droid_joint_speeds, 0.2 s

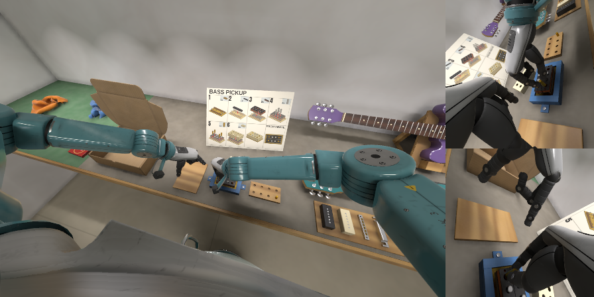R joints 77 0 -114 84 37 -44 68, 413 123 888, 0 0 -100, 70 72 0, 0, tips 15 37 124, 16 56 125, 7 45 62. L joints 86 67 -119 119 48 -27 30, 393 233 934, 1 0 -100, -71 70 0, 68, tips 15 10 124, 15 -103 125, 6 -43 74. Torso joints 402. Base. Head 16 50. Camera 113 21 1454, 61 18 -77, 27 -96 0

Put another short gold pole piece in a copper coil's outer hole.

[-0.01, 0.00, 0.00, -0.01, -0.01, 0.01, 0.00, 1.00, 0.000, 0.000, 0.000, 0.000, 0.000, 0.000, 0.000, 0.000, 0.000, 0.00, 0.00, 0.00, 0.00, 0.00, 0.00, 0.00, 0.29, 0.000, 0.000, 0.000, 0.000, 0.000, 0.000, 0.000, 0.000, 0.000, 0.000, 0.000, 0.000, 0.00, 0.00, 0.00]
